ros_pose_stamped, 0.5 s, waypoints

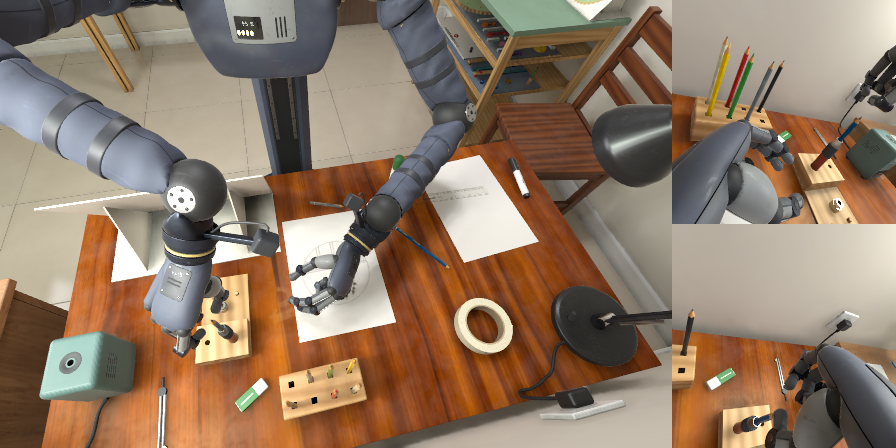R 627 -97 201, 2 2 -100, 88 -47 1, 12, tips 18 27 106, 17 67 108, 7 43 74, -9 40 65, -22 39 59. L 549 29 103, 5 -90 -43, -100 -5 0, 33, tips 15 -23 124, 24 -71 125, 6 -71 125, -10 -40 66, -21 -39 60. Base. Camera 764 70 708, -50 7 -86, 9 100 3
right_pose: {position: {x: 0.6266, y: -0.0972, z: 0.2012}, orientation: {x: -0.857, y: -0.516, z: -0.015, w: 0.005}}
right_gripper: {position: 0.0125}
right_thumb: {thumb_x: 0.0178, thumb_y: 0.0275, thumb_z: 0.1064}
right_index: {index_x: 0.0175, index_y: 0.0667, index_z: 0.1079}
right_middle: {middle_x: 0.0065, middle_y: 0.0433, middle_z: 0.0742}
right_ring: {ring_x: -0.0095, ring_y: 0.0398, ring_z: 0.0655}
right_little: {little_x: -0.0216, little_y: 0.0388, little_z: 0.0594}
left_pose: {position: {x: 0.5487, y: 0.0291, z: 0.1025}, orientation: {x: 0.611, y: -0.584, z: 0.388, w: 0.368}}
left_gripper: {position: 0.0330}
left_thumb: {thumb_x: 0.0149, thumb_y: -0.0228, thumb_z: 0.1244}
left_index: {index_x: 0.0239, index_y: -0.0708, index_z: 0.1252}
left_middle: {middle_x: 0.0063, middle_y: -0.0710, middle_z: 0.1250}
left_ring: {ring_x: -0.0098, ring_y: -0.0401, ring_z: 0.0659}
left_little: {little_x: -0.0210, little_y: -0.0393, little_z: 0.0596}
base: {forward: 0.0000, left: 0.0000, turn_left: 0.000}

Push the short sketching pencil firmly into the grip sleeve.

right_pose: {position: {x: 0.6178, y: -0.1029, z: 0.2021}, orientation: {x: -0.875, y: -0.484, z: 0.000, w: -0.001}}
right_gripper: {position: 0.0127}
right_thumb: {thumb_x: 0.0177, thumb_y: 0.0274, thumb_z: 0.1064}
right_index: {index_x: 0.0181, index_y: 0.0669, index_z: 0.1073}
right_middle: {middle_x: 0.0065, middle_y: 0.0433, middle_z: 0.0743}
right_ring: {ring_x: -0.0095, ring_y: 0.0398, ring_z: 0.0656}
right_little: {little_x: -0.0214, little_y: 0.0385, little_z: 0.0589}
left_gripper: {position: 0.0332}
left_thumb: {thumb_x: 0.0151, thumb_y: -0.0229, thumb_z: 0.1245}
left_index: {index_x: 0.0239, index_y: -0.0712, index_z: 0.1253}
left_middle: {middle_x: 0.0063, middle_y: -0.0702, middle_z: 0.1249}
left_ring: {ring_x: -0.0099, ring_y: -0.0405, ring_z: 0.0664}
left_little: {little_x: -0.0207, little_y: -0.0390, little_z: 0.0603}
